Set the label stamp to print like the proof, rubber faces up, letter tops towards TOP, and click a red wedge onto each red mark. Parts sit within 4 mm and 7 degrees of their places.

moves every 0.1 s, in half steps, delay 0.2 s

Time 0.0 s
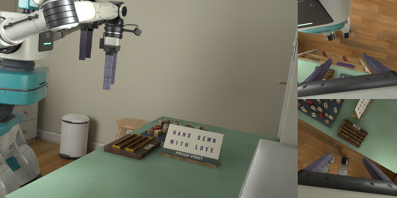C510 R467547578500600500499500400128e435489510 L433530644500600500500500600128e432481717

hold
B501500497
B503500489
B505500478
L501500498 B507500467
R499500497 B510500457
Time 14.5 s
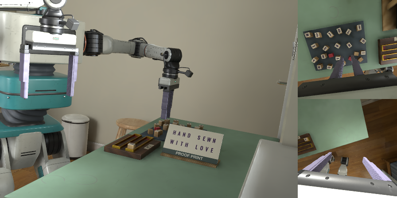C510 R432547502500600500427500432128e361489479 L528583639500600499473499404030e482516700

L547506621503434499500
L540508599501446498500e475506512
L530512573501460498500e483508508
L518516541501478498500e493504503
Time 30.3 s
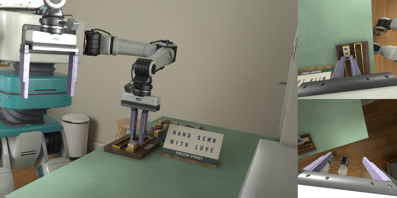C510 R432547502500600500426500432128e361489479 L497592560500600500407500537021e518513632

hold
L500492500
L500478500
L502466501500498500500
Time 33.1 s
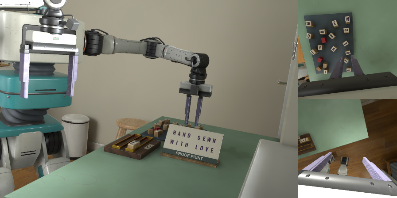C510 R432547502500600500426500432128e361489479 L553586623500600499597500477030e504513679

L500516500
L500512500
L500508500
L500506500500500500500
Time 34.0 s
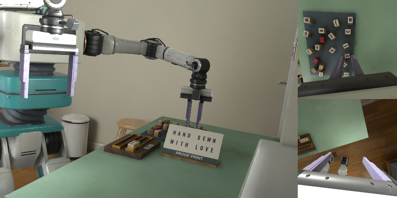C510 R432547502500600500426500432128e361489479 L554590624500600500598500480030e504513679

L499524497
L500524500
L500516500
hold
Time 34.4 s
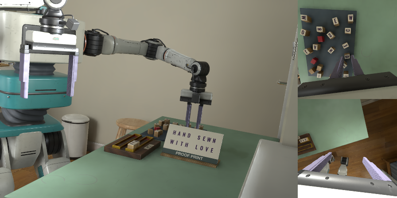C510 R432547502500600500427500432128e361489479 L554594623500600500598500481030e504514678

L500500500
L499500502500500500470
hold
hold
hold
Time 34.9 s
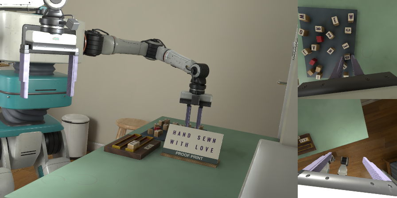C510 R432547502500600500426500432128e361489479 L554595623500600500598500481029e504514678

hold
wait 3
L503488499
L501474498
L500460500
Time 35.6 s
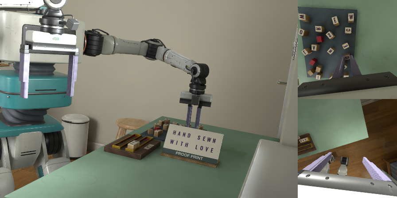C510 R432547502500600500426500432128e361489479 L554594623500600500598500481021e504514678

L497448498500504500500
L488446492500516500500
L478452483500532500500
L463470473502554501500
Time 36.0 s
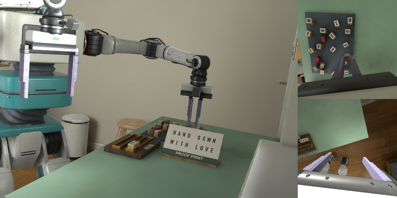C510 R432547502500600500426500432128e361489479 L553584622501600500597499476021e503512679

L451486462502572501500
L445496456500582500500
L444500455499586502500
L444502455501588503500
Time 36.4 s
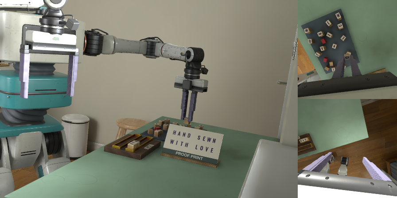C510 R432547502500600500426500432128e361489479 L543579615501600500573499431021e504512679

L445502453501588503500
L447500450499586502500
L447498450498586499500
Re500500500 L448500448500588500500e517494471
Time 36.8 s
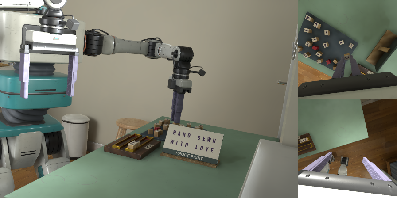C510 R432547502500600500426500432128e361489479 L531579604500600500514500401021e506513675

L451500448499588502500
L452500446499586502500
L452502446500586500500
L454500443500586500500
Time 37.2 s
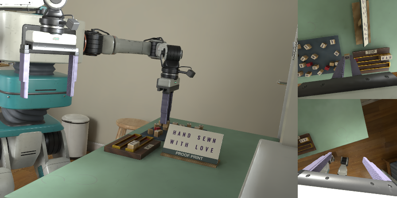C510 R432547502500600500427500432128e361489479 L519579593500600500449500414021e510512667

L457500442500586500500
L457500442499588502500e520496441
L457500442499588502500e517494439
L458502440500586500500
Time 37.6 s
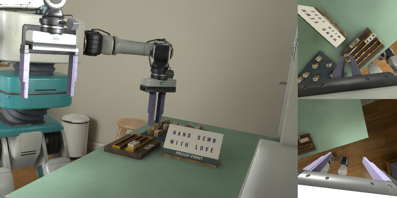C510 R432547502500600500426500432128e361489479 L509579580500600500406500465021e515512655

L461504443500582500500
L469506453499568502500
L477510466499550502500
L487512479498528499500
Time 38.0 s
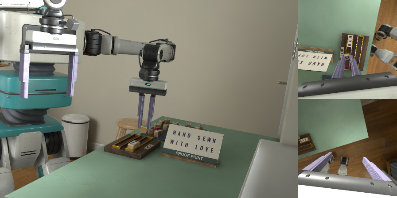C510 R432547502500600500426500432128e361489479 L501580568500600501403500524021e517513641

L496512492498512499500
L498512499
L500512500
L500508500
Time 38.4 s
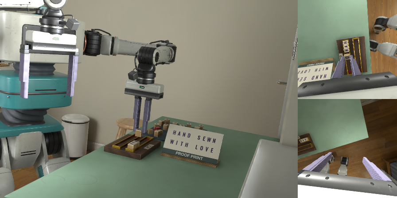C510 R432547502500600500427500432128e361489479 L499583565500600500407500538021e518514638

L500506500
hold
hold
hold
